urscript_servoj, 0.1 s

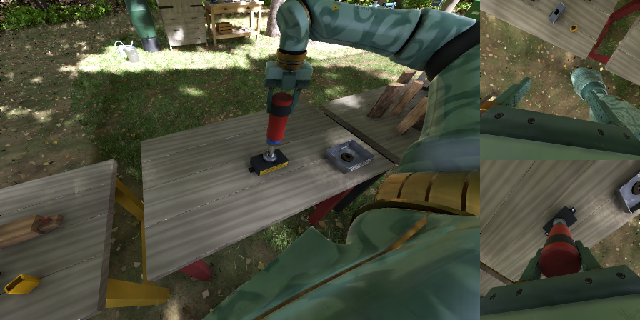R joints 137 70 -118 106 -115 116 -146, 448 -394 268, -1 0 -100, -64 -77 0, 58. L joints 126 -8 64 96 -3 149 18, 333 481 446, 0 0 -100, 0 -100 0, 110. Torso joints 280. Base. Head -34 49. Camera 155 -45 532, 54 -37 -75, -56 -83 0
servoj([2.3993, 1.2233, -2.0531, 1.8486, -2.0079, 2.0323, -2.5475]) # right
rq_move(120) # right
servoj([2.1982, -0.1425, 1.1239, 1.6816, -0.0503, 2.6020, 0.3146]) # left
rq_move(0) # left
set_torso([0.280])
set_base([0.000, 0.000, 0.0000])
set_head([-0.6000, 0.8514])

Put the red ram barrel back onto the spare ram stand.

servoj([2.3752, 1.2298, -2.0512, 1.8588, -2.0090, 2.0059, -2.5287]) # right
rq_move(149) # right
servoj([2.1977, -0.1408, 1.1237, 1.6826, -0.0488, 2.6008, 0.3135]) # left
set_base([0.000, 0.000, -0.0002])
